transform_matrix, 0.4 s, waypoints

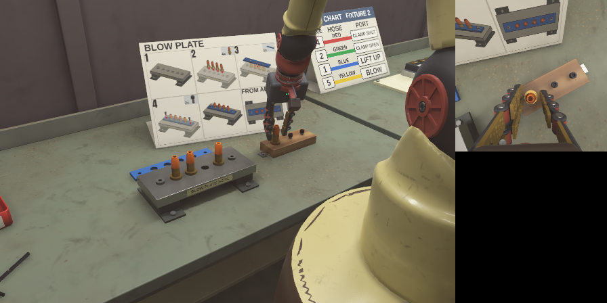R 482 -468 930, 25 -25 -93, -71 -70 0, 32. Base. Camera 34 384 1392, 51 -71 -49, -81 -58 0
matrix: 0.656 -0.711 0.252 0.482 -0.664 -0.703 -0.254 -0.468 0.357 -0.001 -0.934 0.930; gripper: 0.032
base: 0.000 0.000 0.000

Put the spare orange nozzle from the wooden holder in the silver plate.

matrix: 0.657 -0.711 0.252 0.482 -0.664 -0.703 -0.253 -0.466 0.357 -0.001 -0.934 0.930; gripper: 0.009
